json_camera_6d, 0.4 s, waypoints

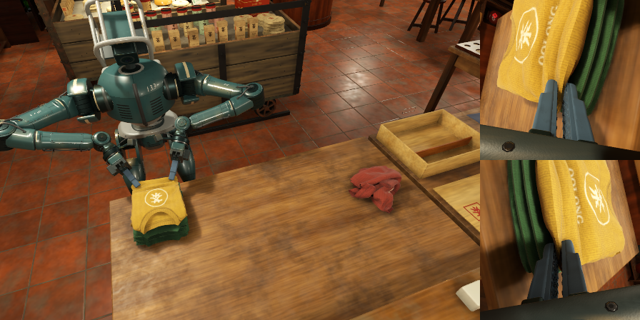R -378 89 1100, 65 75 -8, 15 -23 -96, 6. L -254 64 1122, -17 95 -26, -16 23 96, 7. Base. Camera 1691, -2 -73 -68
{"right": {"position": [-0.378, 0.089, 1.100], "rotation": [0.744, -0.615, 0.263, 0.150, -0.231, -0.961], "gripper": 0.006}, "left": {"position": [-0.254, 0.064, 1.122], "rotation": [-0.972, -0.203, -0.117, -0.165, 0.235, 0.958], "gripper": 0.007}, "base": [0.000, 0.000, 0.000]}

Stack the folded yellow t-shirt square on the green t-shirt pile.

{"right": {"position": [-0.377, 0.087, 1.095], "rotation": [0.744, -0.616, 0.259, 0.152, -0.221, -0.963], "gripper": 0.026}, "left": {"position": [-0.252, 0.063, 1.117], "rotation": [-0.972, -0.200, -0.126, -0.171, 0.228, 0.958], "gripper": 0.024}, "base": [0.000, 0.000, 0.000]}
